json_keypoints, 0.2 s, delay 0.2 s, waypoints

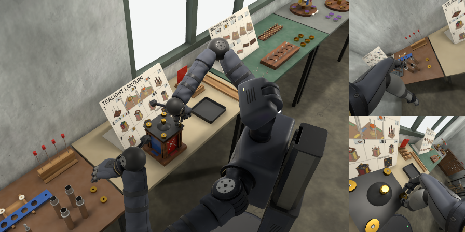R 434 -140 196, 0 0 -100, 14 -99 0, 21, tips 15 29 125, 24 65 126, 6 64 125, -10 40 66, -22 39 59. L 443 343 347, 0 0 -100, -100 0 0, 96, tips 15 12 123, 21 -106 124, 4 -106 125, -13 -107 122, -28 -104 102. Base. Camera -26 826 1287, 32 -64 -70, -90 -45 0
{"right": {"points": [433.6, -140.2, 316.1, 430.7, -119.7, 196.2, 436.6, -160.0, 196.1], "thumb": [15.0, 28.7, 124.6], "index": [23.7, 64.8, 125.7], "middle": [6.0, 64.1, 125.3], "ring": [-10.1, 40.1, 65.8], "little": [-21.7, 39.4, 59.3]}, "left": {"points": [443.1, 343.3, 467.1, 385.0, 343.2, 347.2, 501.0, 343.3, 347.1], "thumb": [15.0, 12.0, 123.1], "index": [21.1, -105.7, 124.2], "middle": [4.0, -106.2, 125.3], "ring": [-12.6, -106.9, 121.5], "little": [-28.2, -104.4, 102.2]}, "base": [0.0, 0.0, 0.000]}

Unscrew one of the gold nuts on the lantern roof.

{"right": {"points": [432.0, -138.8, 307.0, 430.9, -128.5, 187.0, 434.0, -150.0, 187.1], "thumb": [16.1, 43.2, 120.3], "index": [23.1, 55.9, 123.2], "middle": [6.0, 56.2, 122.6], "ring": [-10.1, 40.1, 62.8], "little": [-20.7, 39.4, 57.3]}, "left": {"points": [443.0, 343.5, 467.1, 384.9, 343.4, 347.1, 500.9, 343.5, 347.0]}, "base": [0.4, 0.0, 0.000]}
